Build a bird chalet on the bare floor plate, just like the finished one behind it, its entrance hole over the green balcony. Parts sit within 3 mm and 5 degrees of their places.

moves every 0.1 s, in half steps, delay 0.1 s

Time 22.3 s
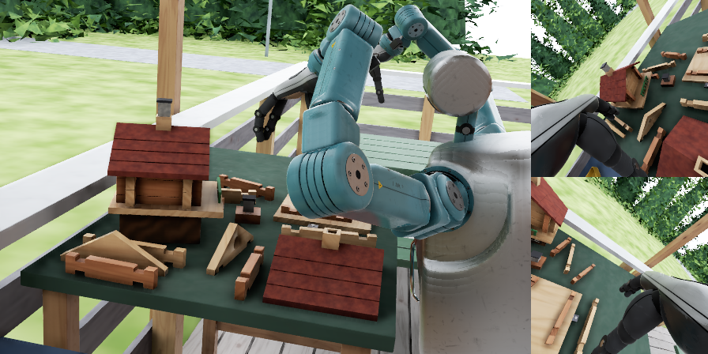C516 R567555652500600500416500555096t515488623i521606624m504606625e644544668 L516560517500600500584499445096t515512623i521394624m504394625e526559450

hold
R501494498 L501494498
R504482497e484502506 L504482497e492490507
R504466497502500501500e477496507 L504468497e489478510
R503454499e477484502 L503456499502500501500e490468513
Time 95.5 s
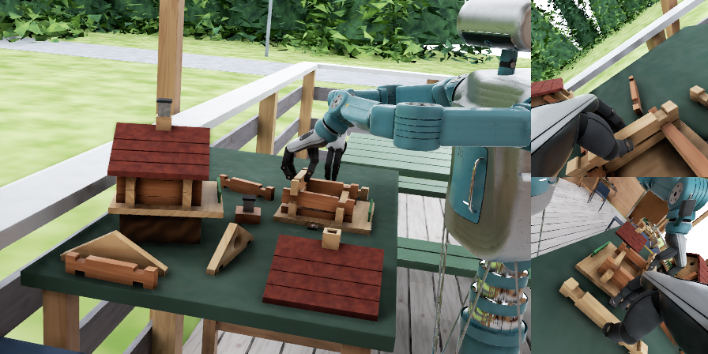C516 R558614668500600500472500404038t515520624i521573625m504573625e609567747 L531607629505599516599498483013t516470625i521442625m505441626e580555548

L500514500
L500516500
L500498500
hold
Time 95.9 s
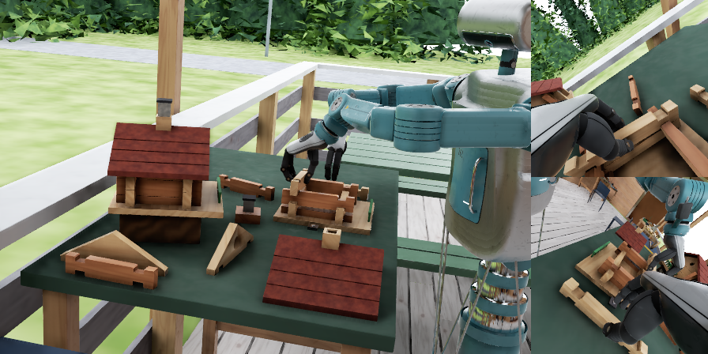C516 R558614668500600500472500404038t515520624i521573625m504573625e609567747 L531609629505599516599498483013t516470625i521443625m505441626e580556548

Lm500503498
hold
hold
hold
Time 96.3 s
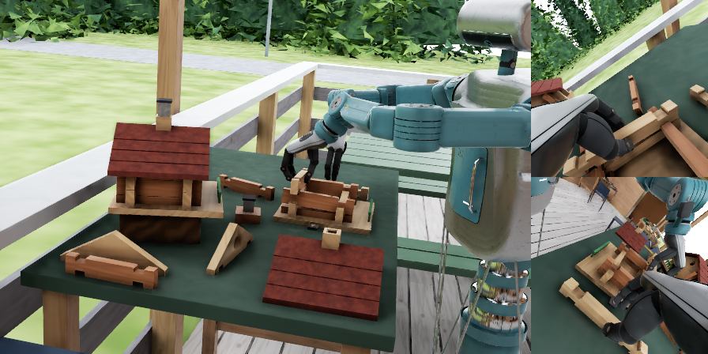C516 R558614668500600500472500404038t515520624i521573625m504573625e609567747 L531608629505599516599498483013t516470625i521442625m505441625e580555548

L500492500
L500484500
L500480500
L501484498
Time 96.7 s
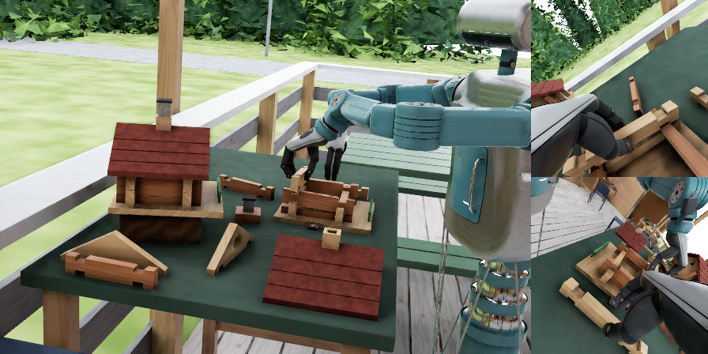C516 R558614668500600500472500404038t515520624i521573625m504573625e609567747 L531606629505599516599498483013t516470625i521442625m505441625e580555548

L501488498
L500492500
hold
hold
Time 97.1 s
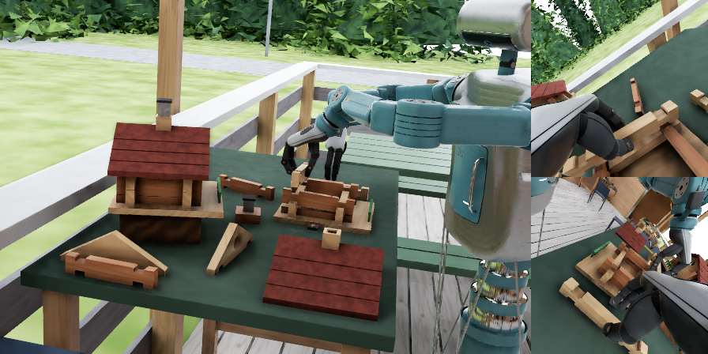C516 R558614668500600500472500404038t515520624i521573625m504573625e609567747 L531604629505599516599498483013t516470625i521442625m505441625e580553548

hold
L500500500503500499500
L500504500505500498500
L499506497508500497500
L499506497510500498500
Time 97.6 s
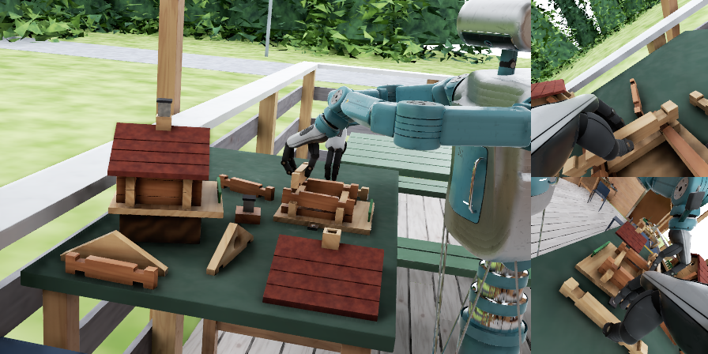C516 R558614668500600500472500404038t515520624i521573625m504573625e609567747 L531604629506598518599497483013t516470625i521443625m505441625e580554548

L499506497510500498500
L498506499508500497500
L498508499508500497500
L500510500
